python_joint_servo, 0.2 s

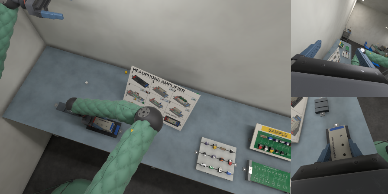R joints 85 20 -122 102 80 -105 -3, 629 -126 59, -11 -71 -69, -99 4 12, 55. L joints 62 20 -25 90 -79 65 -25, 894 26 660, 15 -99 -7, -98 -16 14, 110. Torso joints 795. Camera 374 -404 1230, 39 5 -92, 26 -96 5
right.servo_j([1.479, 0.351, -2.124, 1.784, 1.404, -1.825, -0.061])
right.gripper.move(0.055)
left.servo_j([1.083, 0.348, -0.428, 1.573, -1.375, 1.139, -0.431])
left.gripper.move(0.110)
torso.move(0.795)

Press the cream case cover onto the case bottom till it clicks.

right.servo_j([1.479, 0.350, -2.130, 1.799, 1.377, -1.822, -0.022])
right.gripper.move(0.044)
